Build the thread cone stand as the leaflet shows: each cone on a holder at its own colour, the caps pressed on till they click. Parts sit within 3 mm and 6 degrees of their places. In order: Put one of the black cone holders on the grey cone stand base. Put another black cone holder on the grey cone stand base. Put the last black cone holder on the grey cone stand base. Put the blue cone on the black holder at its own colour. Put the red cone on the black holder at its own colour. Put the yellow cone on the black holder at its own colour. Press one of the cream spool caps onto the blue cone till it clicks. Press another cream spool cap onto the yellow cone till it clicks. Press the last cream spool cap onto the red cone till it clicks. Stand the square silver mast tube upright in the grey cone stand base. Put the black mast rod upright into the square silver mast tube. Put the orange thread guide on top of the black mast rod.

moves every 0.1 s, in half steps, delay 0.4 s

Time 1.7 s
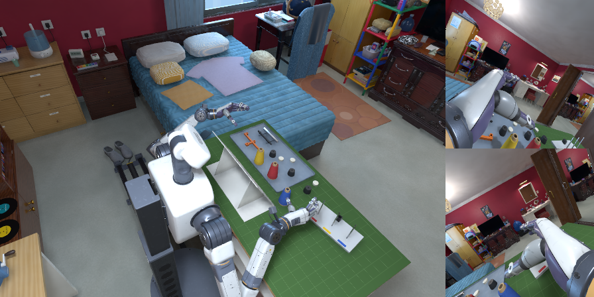C545 R596760429532522592591468475096t515488623i521606624m504606625r487607622l472604602e523809335 L536741551583517447445542428096t515512623i521394624m504394625r487393622l472396602e419792534

hold
R500496500 L500496500
R500486500e500486500 L500486500e500486500
R500474500e498472500 L500472500e500472498
R500460500e498460500 L500460500e500460500
R500452500e506456501 L500450500e501454504
R500446500e510454500 L500446500e501450506
R500452500e504456499 L500452500e500454502
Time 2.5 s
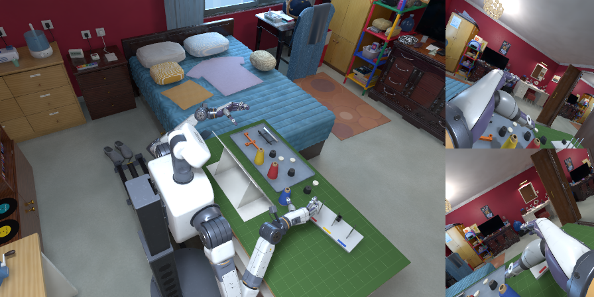C545 R596758429532522592591468475096t515488623i521606624m504606625r487607622l472604602e524808335 L536739551583517447445542428096t515512623i521394624m504394625r487393622l472396602e419791535

R500454500e502456500 L500456500e500456500
R500454500e500456500 L500456500e500456500
R500456500e500456500 L500456500e500456500
R500458500e498458500 L500458500e500456500
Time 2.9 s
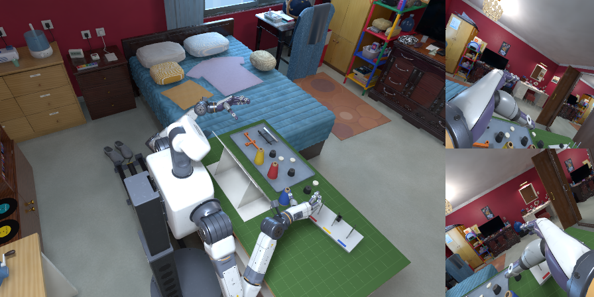C545 R596748429533522592591468475096t515488623i521606624m504606625r487607622l472604602e525799335 L536729551583517447445542428096t515512623i521394624m504394625r487393622l472396602e420782535

R500458500e498458500 L500458500e500458500
R500460500e498458500 L500460500e500458498
R500460500e498458500 L500458500e500458498
R500458500e498456500 L500458500e500458500
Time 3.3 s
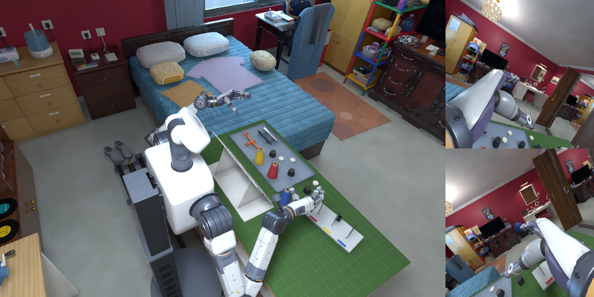C545 R596739429532522592591468475096t515488623i521606624m504606625r487607622l472604602e525790335 L536720551583517447445542428096t515512623i521394624m504394625r487393622l472396602e420773535

R500456500e500456500 L500456500e500456500
R500460500e496458499 L500462500e499460496
R500472500e487462498 L500472500e499468492
R500486500e489478498 L500486500e499482494
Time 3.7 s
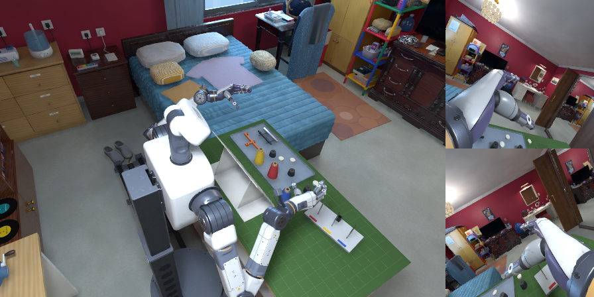C545 R596730429532522592591468475096t515488623i521606624m504606625r487607622l472604602e525781335 L536711551583517447445542428096t515512623i521394624m504394625r487393622l472396602e419764535

hold
R500500500
hold
hold
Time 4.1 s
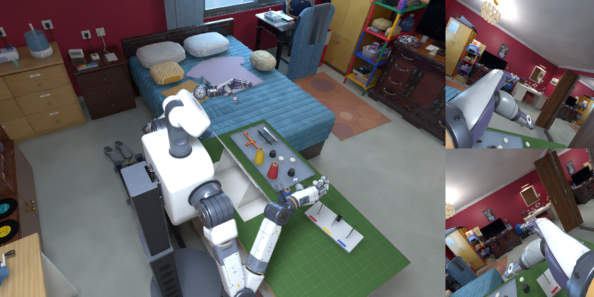C545 R596723429532522592591468475096t515488623i521606624m504606625r487607622l472604602e524773335 L536704551583517447445542428096t515512623i521394624m504394625r487393622l472396602e419756535

hold
B500500501
B500498507
B500495517
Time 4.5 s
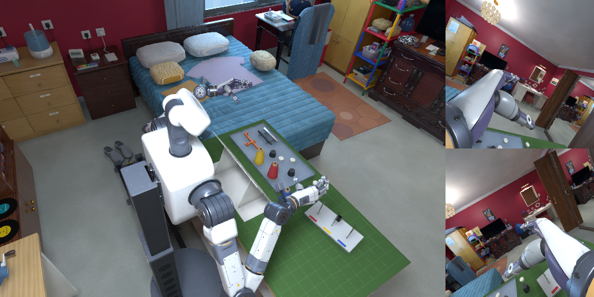C545 R596723429532522592591468475096t515488623i521606624m504606625r487607622l472604602e523772335 L536704551583517447445542428096t515512623i521394624m504394625r487393622l472396602e419755534

B500491529
B500488539
B499485549
B498483557
B498480565
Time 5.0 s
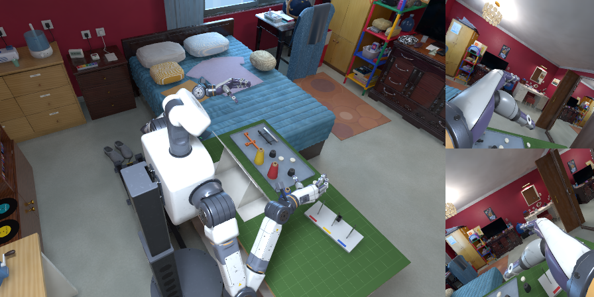C545 R596723431530522593592468478096t515488623i521606624m504606625r487607622l472604602e526772335 L533704552584517449447542426096t515512623i521394624m504394625r487393622l472396602e417755533

B497478571
B495477574
B493477577
B492476580
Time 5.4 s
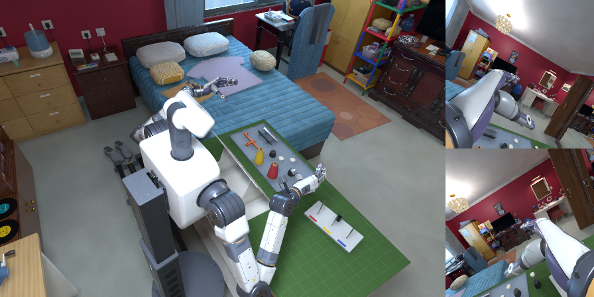C545 R596723445517522596594468491096t515488623i521606624m504606625r487607622l472604602e539772340 L516704555591517461458542420096t515512623i521394624m504394625r487393622l472396602e404755520

B491477578
B489478577
B489480574
B489482569
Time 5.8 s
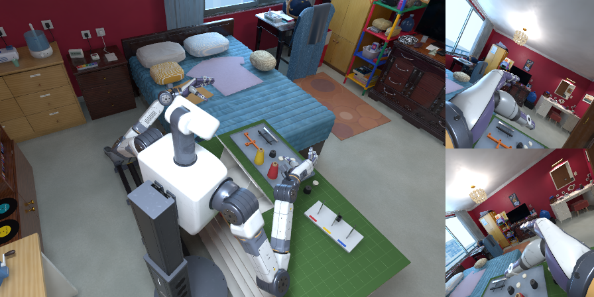C545 R590723465495522598594468512096t515488623i521606624m504606625r487607622l472604602e558772350 L488704555597517482477542412096t515512623i521394624m504394625r487393622l472396602e386755495

B489485562
B490487555
B491489547
B492493536
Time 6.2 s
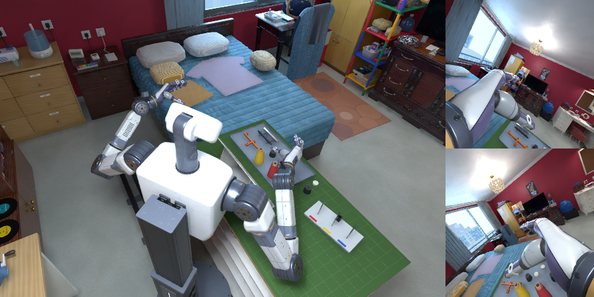C545 R578723482473522594589468533096t515488623i521606624m504606625r487607622l472604602e573772363 L457704546598517505498542409096t515512623i521394624m504394625r487393622l472396602e372755465

B495495525
B498497514
hold
hold
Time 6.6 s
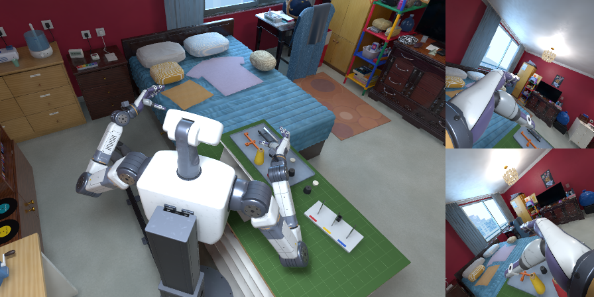C545 R565723492457522588582468548096t515488623i521606624m504606625r487607622l472604602e580772374 L435704534596517522513542410096t515512623i521394624m504394625r487393622l472396602e365755440

hold
hold
hold
hold
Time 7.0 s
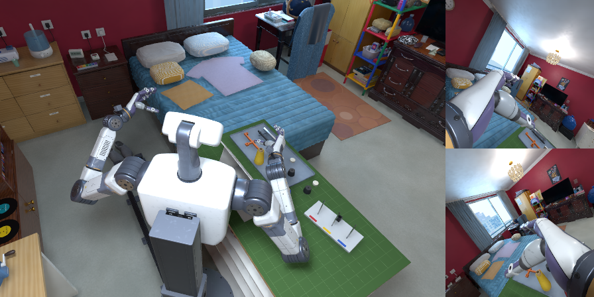C545 R560723494453522586579468552096t515488623i521606624m504606625r487607622l472604602e582772377 L429704530595517527518542411096t515512623i521394624m504394625r487393622l472396602e364755433

Ri501500500r500495501
Rm501500500r500472499l501485506
Ri502500500m502500500r501440477l505454502
Rr502441452l507437478
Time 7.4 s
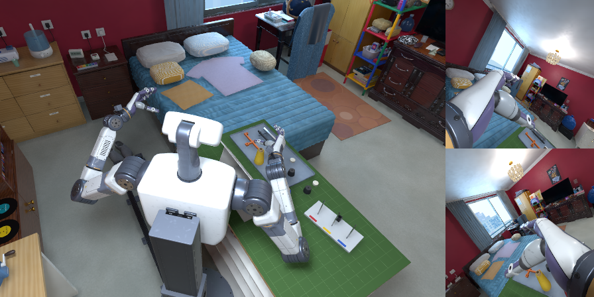C545 R560723494453522586579468552096t515488623i521606624m504606625r487607622l472604602e582772377 L429704530595517526517542411096t515512623i521394624m504394625r487393622l472396602e364755433

Rr505466447l506453454
Rr503492468l504481457
Rr500499492l500500479
Rr500500498l500501493
